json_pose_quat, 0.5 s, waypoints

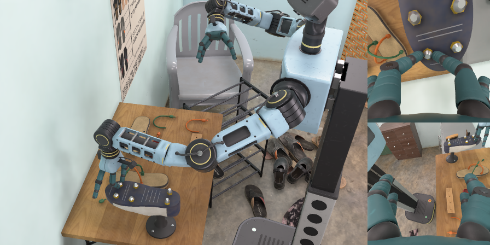R 389 -100 418, -30 80 -51, 95 24 -19, 112, tips 19 -66 131, 19 66 131, -19 66 131, -19 -66 131. L 571 418 184, 0 0 -100, 4 100 0, 13, tips 19 13 133, 19 -16 132, -19 -92 115, -19 92 115. Base. Camera -13 1266 1341, 27 -70 -66, -93 -37 0
{"right": {"position": [0.389, -0.100, 0.418], "rotation": [0.436, -0.572, -0.654, -0.233], "gripper": 0.112, "thumb": [0.019, -0.066, 0.131], "index": [0.019, 0.066, 0.131], "middle": [-0.019, 0.066, 0.131], "ring": [-0.019, -0.066, 0.131]}, "left": {"position": [0.571, 0.418, 0.184], "rotation": [0.001, 0.022, 1.000, 0.002], "gripper": 0.013, "thumb": [0.019, 0.013, 0.133], "index": [0.019, -0.016, 0.132], "middle": [-0.019, -0.092, 0.115], "ring": [-0.019, 0.092, 0.115]}, "base": [0.000, 0.000, 0.000]}

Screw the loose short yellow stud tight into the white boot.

{"right": {"position": [0.389, -0.101, 0.418]}, "left": {"position": [0.555, 0.399, 0.182], "rotation": [-0.001, 0.650, 0.760, -0.001], "gripper": 0.000, "thumb": [0.018, 0.004, 0.130], "index": [0.019, -0.009, 0.130], "ring": [-0.019, 0.091, 0.116]}}
